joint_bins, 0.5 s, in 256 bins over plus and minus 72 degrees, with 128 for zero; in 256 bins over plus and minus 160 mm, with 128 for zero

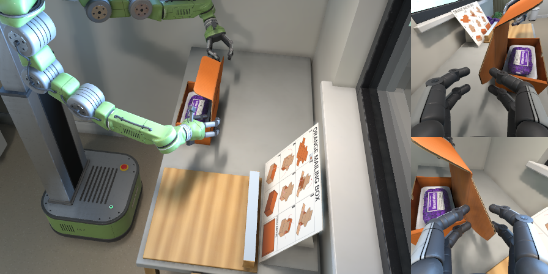R joints 17 -3 60 33 91 -91 16, 639 -140 963, 48 77 -42, 88 -41 25, 34, tips 18 -25 147, 18 25 147, -18 26 147, -18 -25 146. L joints 29 19 49 14 99 -106 12, 646 253 965, 43 -80 -42, -90 -37 -22, 34, tips 19 25 146, 18 -25 147, -18 -25 147, -18 25 146. Torso joints 755. Base. Camera 751 -1210 2104, -8 66 -75, 99 13 1

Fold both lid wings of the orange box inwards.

128 128 128 128 128 128 128 69 128 128 128 128 128 128 128 128 128 128 128 128 122 116 137 134 126 134 131 69 128 128 128 128 128 128 128 128 128 128 128 128 128 128 128 128
